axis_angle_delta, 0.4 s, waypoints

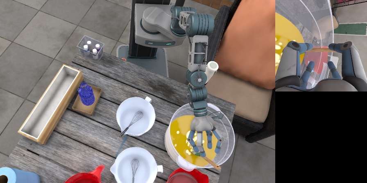R 818 197 923, 87 20 -46, 47 -62 63, 74, tips 0 -48 158, 45 0 158, 0 46 158, -45 0 158. Camera 988 -197 1909, -42 8 -91, 2 100 8

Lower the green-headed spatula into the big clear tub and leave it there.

position: -3.5 -0.8 7.3; rotation: 0.26 0.80 -0.55 0.2; gripper: 8.9; thumb: 0.0 -0.6 0.0; index: 0.8 0.0 0.0; middle: 0.0 0.8 0.0; ring: -0.8 0.0 0.0
